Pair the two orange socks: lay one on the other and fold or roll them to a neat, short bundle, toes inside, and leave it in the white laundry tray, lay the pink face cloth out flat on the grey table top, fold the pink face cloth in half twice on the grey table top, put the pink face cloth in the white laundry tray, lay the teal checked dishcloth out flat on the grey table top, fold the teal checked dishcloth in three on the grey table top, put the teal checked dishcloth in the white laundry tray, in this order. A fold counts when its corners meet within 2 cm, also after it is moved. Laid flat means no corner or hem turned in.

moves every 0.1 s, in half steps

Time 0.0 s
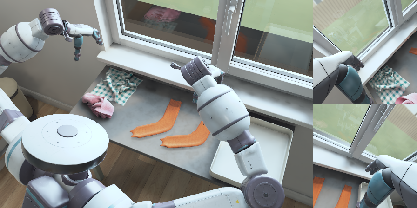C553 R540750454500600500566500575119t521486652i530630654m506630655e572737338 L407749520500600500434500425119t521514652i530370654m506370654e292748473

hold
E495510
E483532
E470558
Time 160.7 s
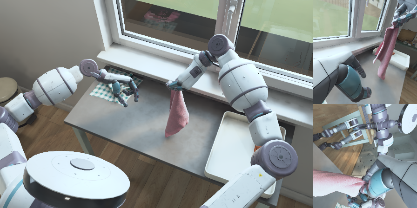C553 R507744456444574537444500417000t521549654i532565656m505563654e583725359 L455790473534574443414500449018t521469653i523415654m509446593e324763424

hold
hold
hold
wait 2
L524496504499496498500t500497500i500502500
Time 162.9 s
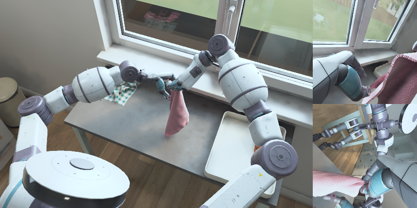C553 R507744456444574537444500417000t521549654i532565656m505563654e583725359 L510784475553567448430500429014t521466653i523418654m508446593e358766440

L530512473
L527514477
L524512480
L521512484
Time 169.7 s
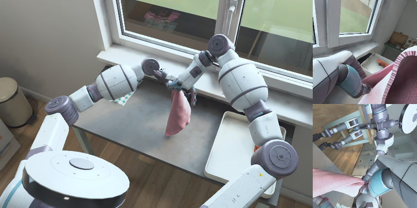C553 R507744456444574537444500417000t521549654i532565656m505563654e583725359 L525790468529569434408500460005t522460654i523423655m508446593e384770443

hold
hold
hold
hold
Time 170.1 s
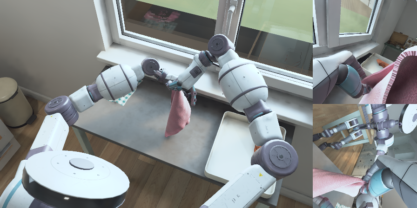C553 R507744456444574537444500417000t521549654i532565656m505563654e583725359 L525790468529569434408500460005t522460654i523423655m508446593e384770443

hold
Lt499498500i500502500
L500498500t500495500i501505500
L500496500t500494500i501506500
Lt500494500i501506500
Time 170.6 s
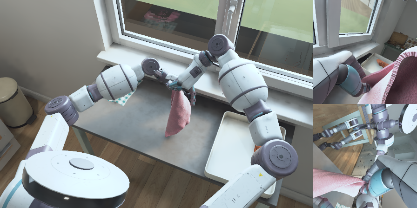C553 R507744456444574537444500417000t521549654i532565656m505563654e583725359 L525789468529569434408500460000t522456654i524427655m508446593e384770443

L500496500t500494500i501506500
L497496499t500494500i501506500
L497496499t500493499i501507499
L500496500t500491499i501508498
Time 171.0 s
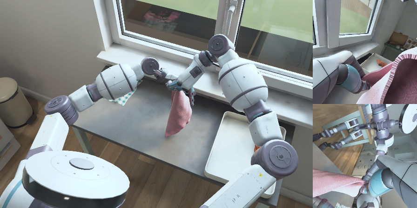C553 R507744456444574537444500417000t521549654i532565656m505563654e583725359 L524788468529569434408500460000t521453655i525431656m508446593e384770443

L500498500t500491498m500500499
Lt501485495i502514495m500500497
Lt501480493i503521493m500501496
Lt502479492i504523492m500500496
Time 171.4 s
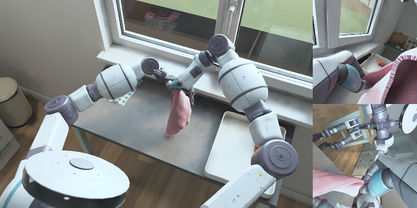C553 R507744456444574537444500417000t521549654i532565656m505563654e583725359 L524788468529569434408500460000t521452654i524431656m508446590e384770443

Lm501500496
Lm501500496
Lm500500496
Lm500500496
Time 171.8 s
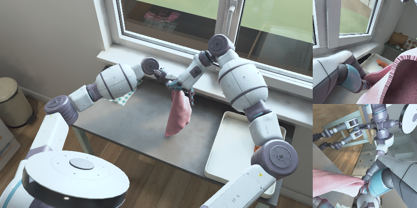C553 R507744456444574537444500417000t521549654i532565656m505563654e583725359 L524788468529569434408500460000t523453655i527432656m509446585e384770443

Lm500500496
Lm500500496
hold
Lm500499498
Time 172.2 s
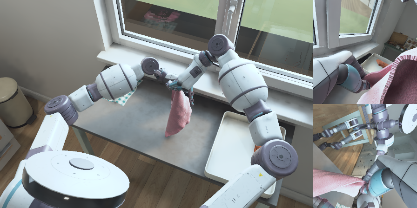C553 R507744456444574537444500417000t521549654i532565656m505563654e583725359 L524788468529569434408500460000t523453655i527432656m509445580e384770443

Lm500498498
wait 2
R502498499498508501500 L494494505503498503500
R505494498493522503500 L480484514506498504500
R511490495488532503500 L470474520511496506500
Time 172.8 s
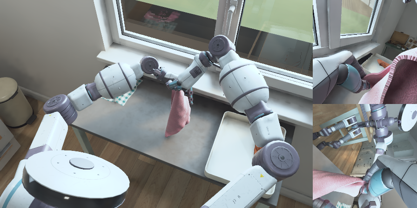C553 R507743457446575539439498421000t521549654i532565656m505563654e585725357 L523787469529571436409500459000t523453655i527432656m509444579e383768444

R513488494488536503500 L464472523512496508500e471464509
R514488496488536503500e526490460 L467472524512496508500e473462508
R516492497487536506500e526490460 L467474524511498506500e476468506
R518494501487538506500e524488461 L468476521511498506500
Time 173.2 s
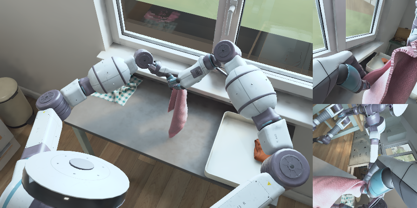C553 R510741456456578545421490439000t521549654i532565656m505563654e590723350 L516782474527577443410499457000t523453655i527432656m509444579e377762445

R521496502487538506500 L470474520510496508500
R520494500486538504500 L471472522512496508500
R520496500486538504500 L472474520512496508500
R521496503488538503500 L471476518512496508500
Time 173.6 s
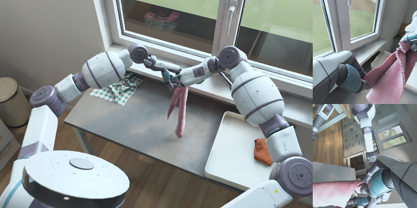C553 R515741457466581548408483464000t521549654i532565656m505563654e594722342 L509777479524583450411498454000t523453655i527432656m509444579e373756446

R521498503489536505500e517484464 L471474518512496508500e486484502
R521500503489536505500e516480462 L472474520512496508500e482470504
R520500504487538506500 L475476518512498508500
R522500505486538504500 L475474518512496508500
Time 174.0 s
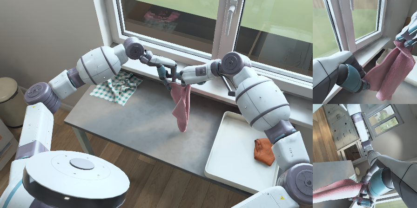C553 R519741458477585548403478491000t521549654i532565656m505563654e597718335 L504772483521588458413498451000t523453655i527432656m509444579e369750446

R520500506486538504500 L476476515512496508500
R519502509488538503500e507472473 L478478514512496508500
R518504510488538503500e505468473 L480478514512496508500
R518504510488536503500e502464479 L482478513512496508500
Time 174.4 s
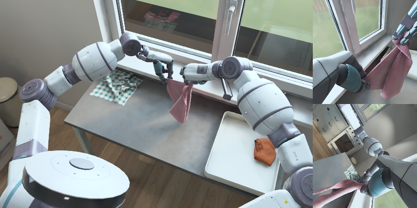C553 R524741459487588545405476520000t521549654i532565656m505563654e598713330 L499767486518593466414498449000t523452655i528432656m509444579e366745446

R519506509486536504500 L481480511512496508500
R519504513488538503500 L483478510512498508500
R519506513488538503500 L483480510510498508500t500478492
R517506512488538503500 L484480509510496508500
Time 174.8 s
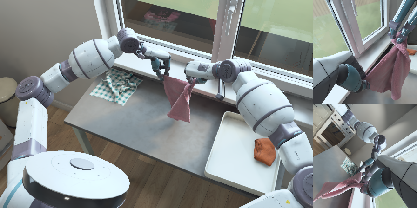C553 R528743461496592539414477546000t521549654i532565656m505563654e598706327 L495763489513596474416497447000t523452655i528432656m509444579e364741446

R519508513486538504500e489448494 L483480512512496508500
R517508514486538504500e486446498 L485480511512496508500
R517506514487538501500e483446501 L485482511512496508500
R517510514487538501500e481452506 L485482511512496508500
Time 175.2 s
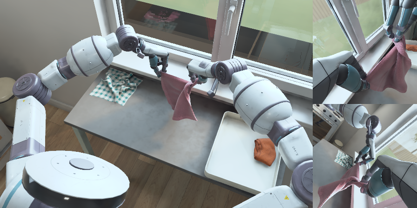C553 R531745464502595530430480569000t521549654i532565656m505564654e595697327 L492759491509598483417498444000t523452655i528432656m509444579e363737446

R518508516486538502500e476448511 L484482509512496508500
R518510516486538502500e479462516 L487482510512496508500
R516510517487538501500e484478518 L489482509512496508500
R519512518487538501500e483482521 L489484509512496508500
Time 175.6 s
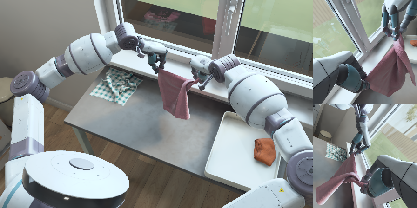C553 R535747467506598520452485586000t521549654i532565656m505564654e591689330 L489755493504600491419498441000t522452654i528432656m509444579e362733446

R517512519486538502500e486494526 L491486509512496508500
R515512519486538502500e484496532 L493486510512496508500
R515514519486538502500e480490533 L495486509512496508500
R515514519486536502500e473476532 L495486509512498508500
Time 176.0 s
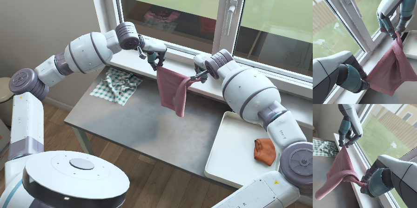C553 R538749470507599509477493597000t521549654i532565656m505564654e588688336 L488753495499600500421499439000t522452654i528432656m509444579e363729446

R515514519487536501500 L495484509511498506500
R511512515489528501500 L496490506509498505500
hold
hold
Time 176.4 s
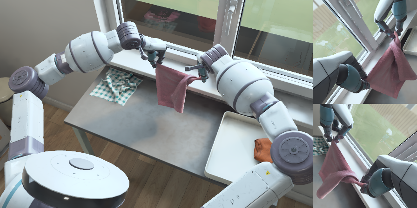C553 R539751473506600501495500600000t521549654i532565656m505564654e584684341 L487750496496600506422500438000t522452654i528432656m509444579e364727446

R505502498499500498500 L498500501
hold
hold
hold
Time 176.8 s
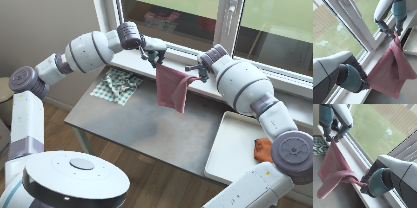C553 R540751473507600501496500600000t521549654i532565656m505564654e584684341 L488750496496600506422500438000t522452654i528432656m509444579e364727446

hold
hold
hold
hold
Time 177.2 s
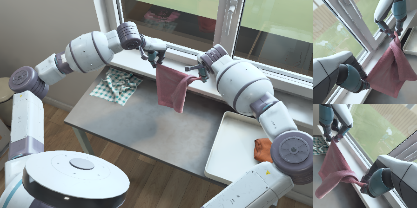C553 R540751473507600501496500600000t521549654i532565656m505564654e584684341 L488750496496600506422500438000t522452654i528432656m509444579e364727446

hold
hold
hold
hold
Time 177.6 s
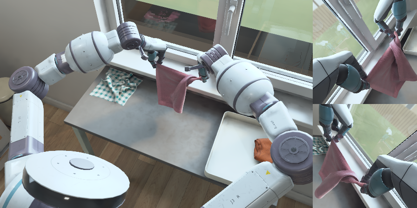C553 R540751473507600501496500600000t521549654i532565656m505564654e584684341 L488750496496600506422500438000t522452654i528432656m509444579e364727446

hold
hold
hold
hold
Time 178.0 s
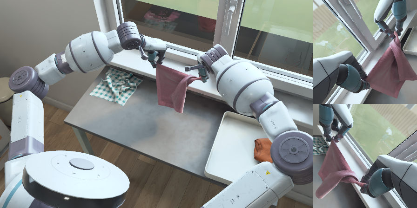C553 R540751473507600501496500600000t521549654i532565656m505564654e584684341 L488750496496600506422500438000t522452654i528432656m509444579e364727446

hold
hold
hold
hold
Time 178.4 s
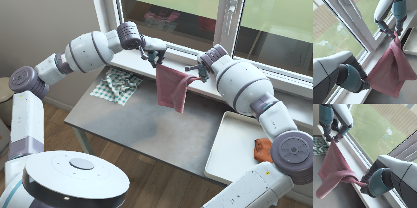C553 R540751473507600501496500600000t521549654i532565656m505564654e584684341 L488750496496600506422500438000t522452654i528432656m509444579e364727446

hold
hold
hold
hold
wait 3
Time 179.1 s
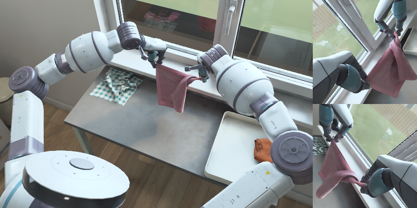C553 R540751473507600501496500600000t521549654i532565656m505564654e584684341 L488750496496600506422500438000t522452654i528432656m509444579e364727446

R495514494498500510500 L499490489508508503500
R486530489498498521500 L503478477519518507500
R481542482497498528500 L504470465526526508500
R476542482498496529500e525546488 L506468460526528510500e487478495
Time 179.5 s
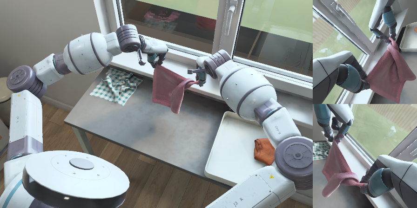C553 R536757471493600500495500600000t521549654i532565656m505564654e587690340 L488746492493598520414504448000t522452654i528432656m509444579e362725446

R471540485498496529500e523544492 L501470460526528510500e483476497
R466538489498496529500 L497470460526528510500
R458538490497498532500 L492472458526528508500
R449540490497498532500 L492472458526526508500
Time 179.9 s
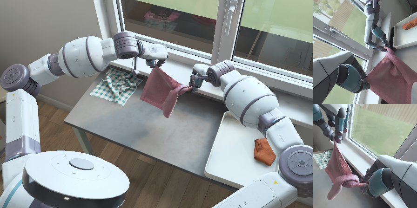C553 R527765468472596498493501600000t521549654i532565656m505564654e591699338 L487740485492591540406506467000t522452654i528432656m509444579e358722445

R443538491498498534500 L489470457525526511500
R441536492498498534500e510550507 L486470454525528511500
R442534493497498532500 L484472455526528510500
R442532493499498531500 L482474455526526510500e466484487
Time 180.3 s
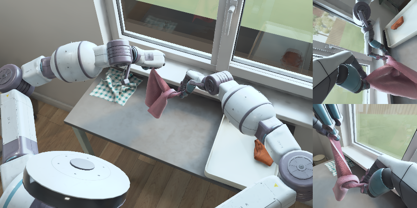C553 R514771466451587495492501600000t521549654i532565656m505564654e593709340 L485734476495582558401504486000t522452654i528432656m509444579e353719443

R447530494498498529500 L484474461524524509500
R459524492498498525500i497485494 L488478468519520507500
R480516494t502511495i498493497m500502499 L494488481509512505500
R496506495501500506500t501495499i499510501m500513501 L499492492503506503500
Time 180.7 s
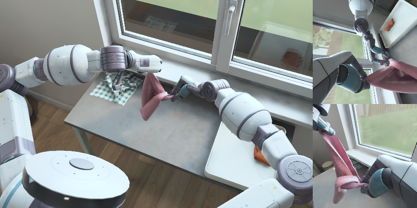C553 R507775465440580494491500600000t520548653i530566656m505566653e594718340 L483730471499574567400500498000t522452654i528432656m509444579e348717441

R504500498t502483499i500519500m501515500 L499496498
R505502498t502481500i499519500m501516500
R505498498i500515499m500511500
R505498498t500495500i500505499m500507501
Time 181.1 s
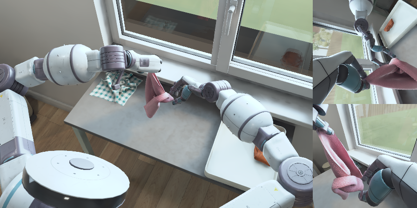C553 R508775464439579494491500600034t521531653i530586655m506584654e595719339 L483729471499574567400500499000t522452654i528432656m509444579e348717441

R505498498 L500502500
R506500495
R515502489i500499500 L500506500
R528502479 L500508500
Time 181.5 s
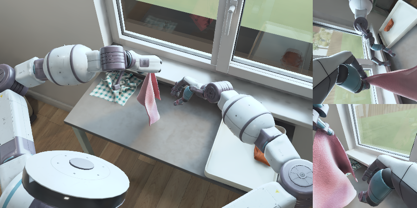C553 R510775463439579494491500600034t522531653i530586655m506585655e596720338 L482730471499574567400500499000t522452654i528432656m509444579e348717441

R546508461499500503500e522510452 L500516500
R557514446500500504500t500498500i500502500m500502500 L501526497
R558532434498500510500t500497500i500503500m500503500 L501536497
R553546432498500514500 L502542499
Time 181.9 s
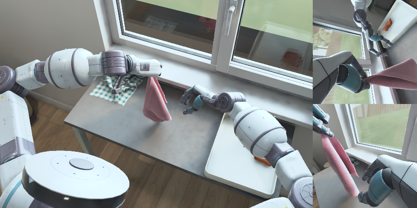C553 R521779452436577494491500600038t521529653i530587655m506588655e601724325 L482736471499574567400500499000t522452654i528432656m509444579e348720441

R542550442499498516500 L501538502
R529540458498498514500 L500530500
R513522476 L500514500
R503508492
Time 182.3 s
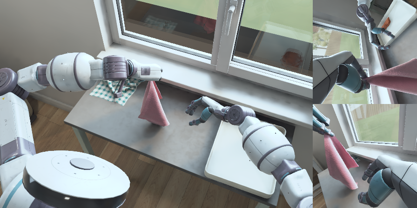C553 R526786444430571493490500600040t521528653i530588655m506588655e605734315 L483741471499574567400500499000t522452654i528432656m509444579e347723441

R497500499500500500500
hold
L500500500
hold
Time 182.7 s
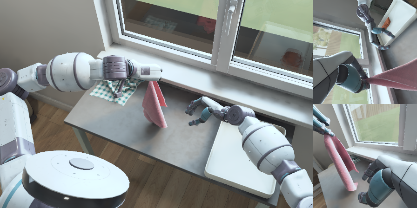C553 R526786444430571493490500600040t521528653i530588655m506588655e605734315 L483741471499574567400500499000t522452654i528432656m509444579e347723441

hold
hold
hold
hold
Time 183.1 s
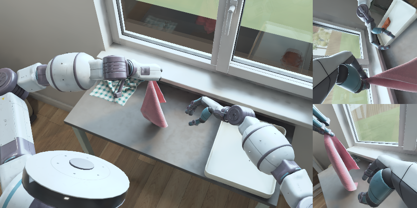C553 R525786444430571493490500600040t521528653i530588655m506588655e605734315 L483741471499574567400500499000t522452654i528432656m509444579e347723441

hold
hold
hold
hold
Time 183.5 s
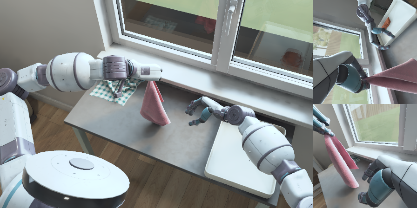C553 R526786444430571493490500600040t521528653i530588655m506588655e605734315 L483741471499574567400500499000t522452654i528432656m509444579e347723441

hold
hold
hold
hold
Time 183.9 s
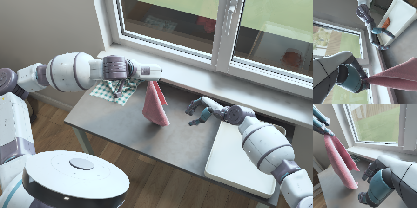C553 R526786444430571493490500600040t521528653i530588655m506588655e605734315 L483741471499574567400500499000t522452654i528432656m509444579e347723441

hold
hold
hold
hold
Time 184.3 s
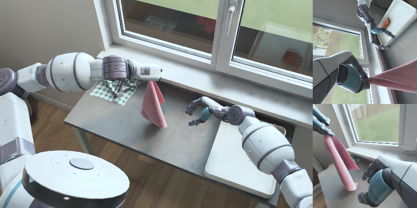C553 R526786444430571493490500600040t521528653i530588655m506588655e605734315 L483741471499574567400500499000t522452654i528432656m509444579e347723441

hold
hold
hold
hold
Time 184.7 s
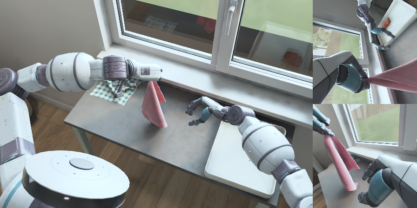C553 R526786444430571493490500600040t521528653i530588655m506588655e605734315 L483741471499574567400500499000t522452654i528432656m509444579e347723441

hold
hold
hold
hold
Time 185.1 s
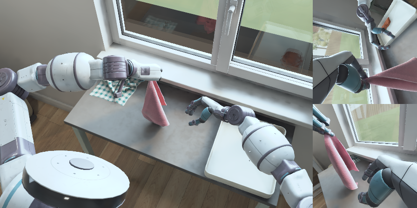C553 R526786444430571493490500600040t521528653i530588655m506588655e605734315 L483741471499574567400500499000t522452654i528432656m509444579e347723441

hold
hold
hold
hold
